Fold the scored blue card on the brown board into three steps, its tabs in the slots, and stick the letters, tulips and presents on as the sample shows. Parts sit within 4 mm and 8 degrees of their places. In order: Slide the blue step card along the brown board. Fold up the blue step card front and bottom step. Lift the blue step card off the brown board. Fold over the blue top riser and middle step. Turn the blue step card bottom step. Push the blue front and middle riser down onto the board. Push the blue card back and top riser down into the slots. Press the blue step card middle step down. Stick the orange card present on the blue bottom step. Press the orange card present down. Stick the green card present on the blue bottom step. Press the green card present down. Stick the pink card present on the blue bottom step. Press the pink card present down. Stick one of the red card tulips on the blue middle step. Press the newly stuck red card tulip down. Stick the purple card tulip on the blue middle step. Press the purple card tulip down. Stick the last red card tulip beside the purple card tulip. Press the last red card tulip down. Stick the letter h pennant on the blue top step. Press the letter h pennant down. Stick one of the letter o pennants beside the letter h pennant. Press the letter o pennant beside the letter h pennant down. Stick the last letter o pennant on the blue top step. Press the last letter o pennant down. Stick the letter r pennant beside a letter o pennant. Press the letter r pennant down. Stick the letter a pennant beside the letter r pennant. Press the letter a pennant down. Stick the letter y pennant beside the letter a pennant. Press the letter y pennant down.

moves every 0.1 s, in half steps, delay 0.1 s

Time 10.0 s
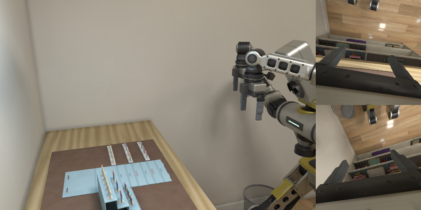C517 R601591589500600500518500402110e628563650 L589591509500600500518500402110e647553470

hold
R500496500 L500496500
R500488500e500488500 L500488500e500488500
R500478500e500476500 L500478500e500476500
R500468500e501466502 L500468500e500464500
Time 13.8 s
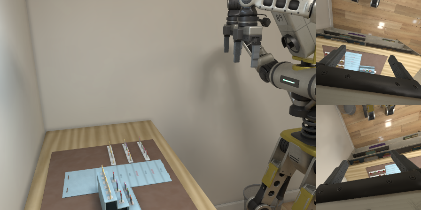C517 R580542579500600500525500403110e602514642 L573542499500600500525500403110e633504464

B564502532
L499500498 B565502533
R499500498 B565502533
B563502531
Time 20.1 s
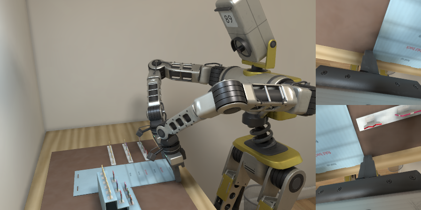C517 R512650538518598506475499597000e500562599 L524650491519598503476501597000e552553445

R612500520 L610500533
R606502519 L604502531
R572502510 L570502523
R534500504 L532500512
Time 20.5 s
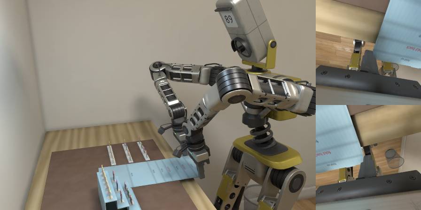C517 R533651543518598506475499597000e501565601 L545651496519598503476502597000e553547445

R508500510e508510518 L511500496
R499500519e514516538 L506500483
R496500518e514512533 L505500484
hold
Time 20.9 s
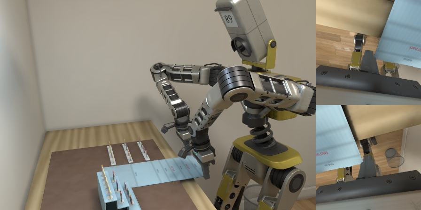C517 R533651546518598505475500597000e503567606 L547651494519598504476500597000e555546443

hold
hold
R494498515476502495500e540496572 L500462479504518507510
R489496529452504492500 L500424459510536513508
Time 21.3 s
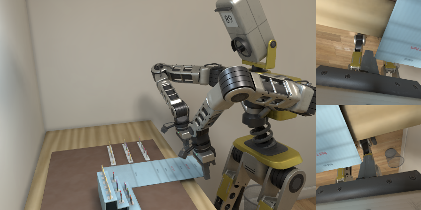C517 R532651547520598499476506597000e506567612 L546648492517598505480499598000e556543441

R491496530438506491500 L502406446512544518513
R496496521435506490500e643524626 L506406433512548518500
R495496512436510492500e627514589 L505410422510550517506
R498496508440512495500 L505418419510546517500
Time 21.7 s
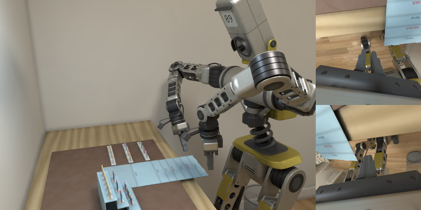C517 R531649552525582449485556582000e534570639 L547625476504599510520489597019e577533423

R500498504445516496510 L505424422510542515507
R502500499451520498507 L507434425510540513500
R503500496455524497500 L504442429507538512500
R503500494461522499509 L504452436506532510506e582542459
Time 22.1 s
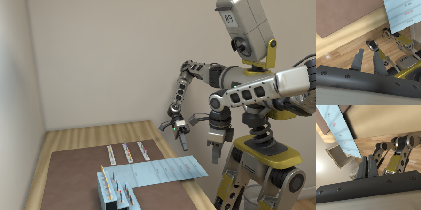C517 R532649552518561423496579561004e546570645 L548613462498599516545487588026e602535409

R505500493469518501500 L503464448505526509500e564538471
R505498493474516503500 L503472455504520507500
R506500494478514501500 L503474460504518507500
R505500493479514503500 L504474461506518506500
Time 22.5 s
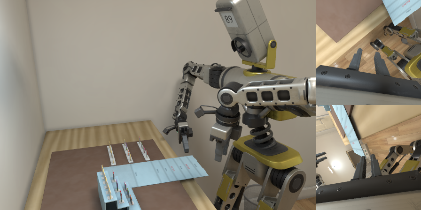C517 R533650551506542409503591542013e545571644 L549605450494598521561487578032e614542404

R504500491477516504509 L504474459504520507506
R504500491473520506500 L504472450504524507500
R503502489472526507500 L504470441505526509500
R505502488472528507500 L504470436506528510506
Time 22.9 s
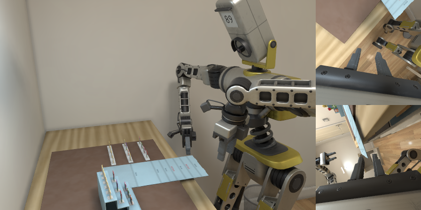C517 R534650549490523403505597523022e533574639 L550598439492596526575489565044e622547403

R507504484469532510500 L507468423509534511500
R510506481463542516500 L509466401510542515500
R507506484470536512503 L508474416508534514500e521510500
R505502493487518505500 L505490460504518507500
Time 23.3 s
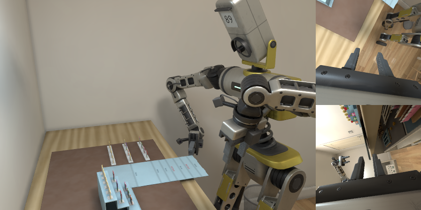C517 R536651545467502405501600501022e523592626 L552593422491594534589493545044e629551402

R500498500497506502500
hold
hold
hold
hold
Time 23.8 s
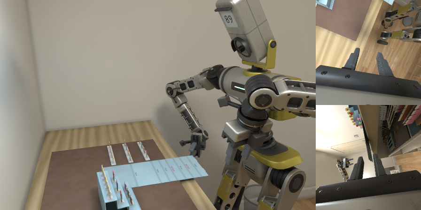C517 R536651545465500406500600500025e523593625 L552593422491594534590493543044e629551402

R485500460e503510496
R473500426e502520492
R477500433e502520492 L499500498
R488500461500498500475e502512495
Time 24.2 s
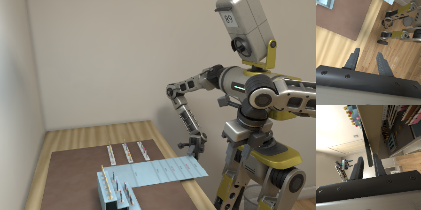C517 R532651534465500406500600500025e523597624 L552593422491594534590493543044e629551402

R496500484
hold
R499500498
hold
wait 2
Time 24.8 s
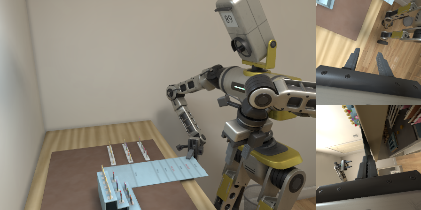C517 R532651532465500406500600500001e523597623 L552592422491594534590493543044e629551402

R500450500495500516500e516480525
R500400500492500534500e522460540
R496390500490500551500e516460532
R489404497486496561500e503468517
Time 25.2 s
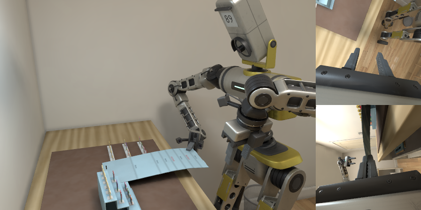C517 R531635532467488406478597495001e526591629 L552592422491594534590493543044e629551402

R484418495489484563500
R480432493495472562500
R479440491503468560500
R476446490509466557500
